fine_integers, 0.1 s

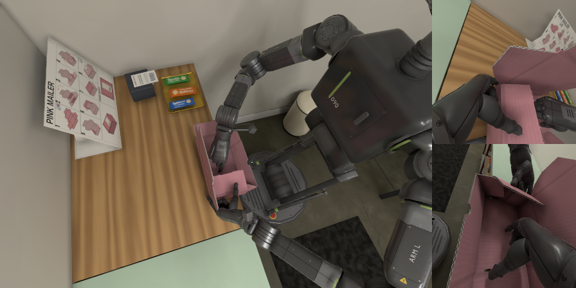R 395 -73 820, -4 -8 -100, 47 88 -9, 69, tips 15 -12 123, 16 100 125, 6 44 75, -10 40 66, -22 39 59. L 443 73 869, -14 -91 -39, -92 -3 38, 73, tips 21 13 123, 14 -108 123, 7 -43 74, -10 -40 66, -21 -39 59. Base. Camera 561 226 1665, -17 -40 -90, -96 29 6
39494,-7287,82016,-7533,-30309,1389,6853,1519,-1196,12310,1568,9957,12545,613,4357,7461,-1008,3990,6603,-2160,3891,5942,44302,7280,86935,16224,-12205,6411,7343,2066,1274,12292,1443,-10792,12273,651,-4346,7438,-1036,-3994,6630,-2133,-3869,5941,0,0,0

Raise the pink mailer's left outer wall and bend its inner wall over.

39054,-7740,80743,-7502,-30099,2181,5387,1520,-1209,12336,1750,9107,12691,612,4356,7450,-1016,4003,6601,-2106,3887,6009,44360,7139,86659,16258,-12279,6462,5852,1452,671,12393,1546,-10289,12475,652,-4347,7448,-1045,-3990,6637,-2088,-3876,5948,-3,2,-1
